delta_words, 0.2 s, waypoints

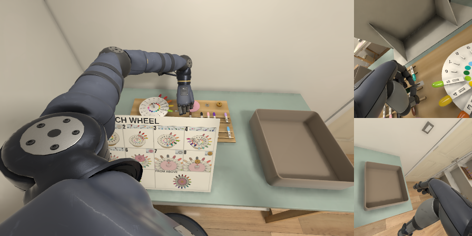R 422 228 114, 0 100 0, 68 0 74, 96, tips 15 -12 123, 21 106 124, 4 106 125, -13 107 122, -28 104 102. L 20 576 498, 1 100 -1, -3 1 100, 0, tips 18 -35 106, 19 -55 108, 7 -43 71, -10 -41 63, -22 -39 56. Base. Head 43 51. Camera 644, 0 78 62, 100 0 0

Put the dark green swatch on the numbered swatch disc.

R left 1 up 1 L left 75 cw 34 tipleft 1 open 1t500498499i500500499m500500500r500501501l501500501 B500500500 E500500
